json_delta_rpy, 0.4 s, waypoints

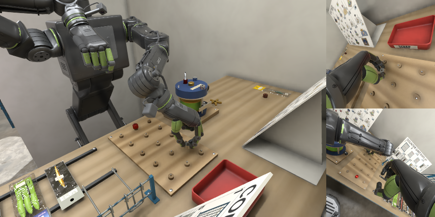R 385 -122 233, 0 0 -100, 100 8 0, 13, tips 18 27 106, 18 67 108, 6 43 74, -10 40 66, -22 39 60. L 625 -20 39, 0 1 -100, -67 -74 -1, 8, tips 15 -36 123, 24 -61 125, 6 -59 124, -10 -40 58, -21 -40 53. Base. Camera 919 -343 408, -67 55 -49, 66 75 -7

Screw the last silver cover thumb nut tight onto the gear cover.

{"right": {"position": {"x": -0.1, "y": 0.2, "z": 0.1}, "rotation": {"roll": -0.1, "pitch": 0.0, "yaw": 0.0}, "grip": 0.15, "thumb": {"thumb_x": -0.1, "thumb_y": -0.8, "thumb_z": 0.1}, "index": {"index_x": -0.3, "index_y": 0.6, "index_z": 0.0}, "middle": {"middle_x": 0.0, "middle_y": 0.3, "middle_z": -0.4}, "ring": {"ring_x": 0.0, "ring_y": -0.1, "ring_z": -0.4}, "little": {"little_x": 0.4, "little_y": 0.1, "little_z": -0.7}}, "left": {"position": {"x": 0.0, "y": 0.3, "z": 8.5}, "rotation": {"roll": -0.1, "pitch": -0.1, "yaw": 0.7}, "grip": 0.00, "thumb": {"thumb_x": 1.6, "thumb_y": -13.3, "thumb_z": -4.8}, "index": {"index_x": -1.2, "index_y": 9.0, "index_z": -3.0}, "middle": {"middle_x": -0.1, "middle_y": 5.1, "middle_z": -2.3}, "ring": {"ring_x": -0.4, "ring_y": -1.8, "ring_z": -1.9}, "little": {"little_x": -0.1, "little_y": -1.1, "little_z": -1.5}}, "base": {"forward": 0.0, "left": 0.1, "turn_left": 0.0}}
